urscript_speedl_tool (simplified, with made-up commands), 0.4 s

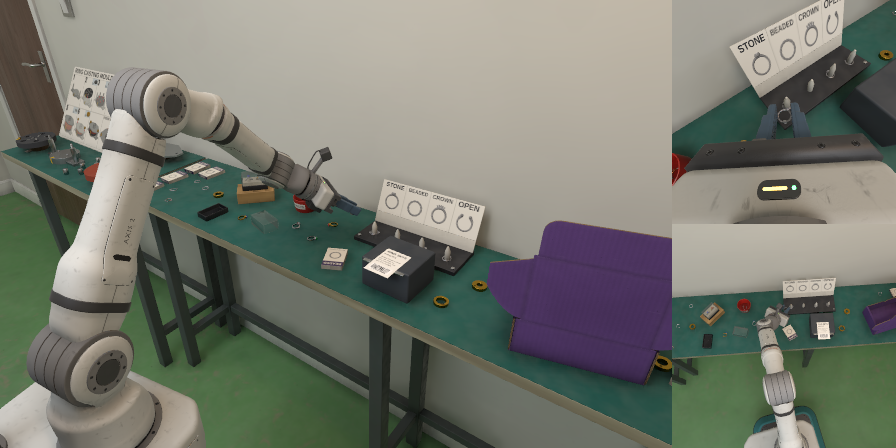R 24 546 1031, 77 59 25, 31 0 -95, 20. Base. Camera 1442, -2 50 87, 100 3 0

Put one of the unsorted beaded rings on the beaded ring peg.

speedl(in_tool([0.041, 0.103, 0.120, -0.34, 0.03, 0.23]), a=5)
rq_move(216)
set_base([0.000, 0.000, 0.000])
